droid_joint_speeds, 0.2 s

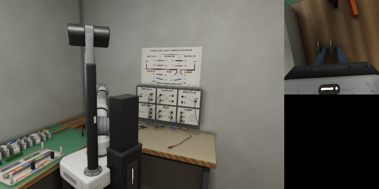R joints 42 59 61 17 79 -143, 573 -375 15, -4 42 -91, 100 9 -1, 32. Torso joints 480. Base. Camera -730 605 556, 61 -78 -16, -79 -62 2

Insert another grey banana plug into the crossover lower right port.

[0.00, 0.00, 0.00, 0.00, 0.00, 0.00, 1.00, 0.000, 0.000, 0.000, 0.00]
